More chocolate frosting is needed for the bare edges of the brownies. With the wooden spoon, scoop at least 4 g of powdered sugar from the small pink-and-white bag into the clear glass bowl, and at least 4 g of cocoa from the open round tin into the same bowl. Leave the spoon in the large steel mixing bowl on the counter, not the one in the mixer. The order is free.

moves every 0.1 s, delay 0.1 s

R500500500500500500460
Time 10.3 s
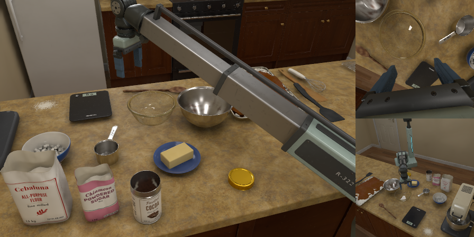C534 R459615497500600500451500413094e478566483

R500501501500502500460
R501502503500505500460
R501506509500512500500
R502511516500520500500
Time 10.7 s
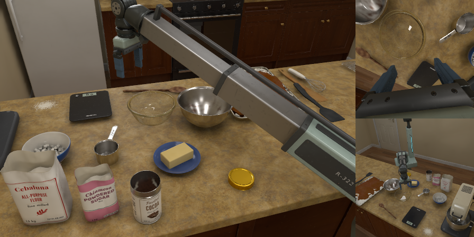C534 R459616498500600500446500416091e478567484

R501515521500527500460
R501516524500531500465
R500517526500532500500
R500518527500533500500
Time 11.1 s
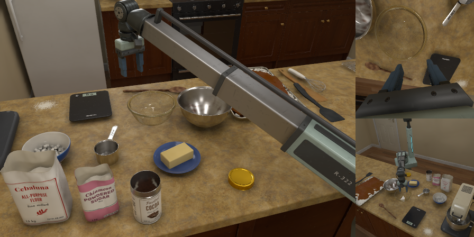C534 R459622507500600500417500444055e478572491

R500518527500534500500
R500518526500534500500
R500518527500534500500
R500517527500533500500
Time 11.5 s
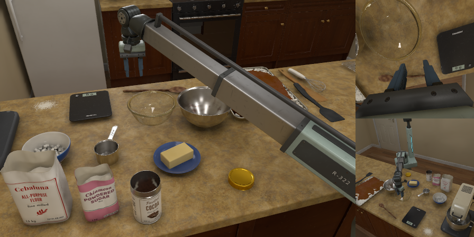C534 R459630518500600500401500490042e478579502

R500517528501534500500
R500518526501534500500
R501518527500534500500
R500518528500534500500
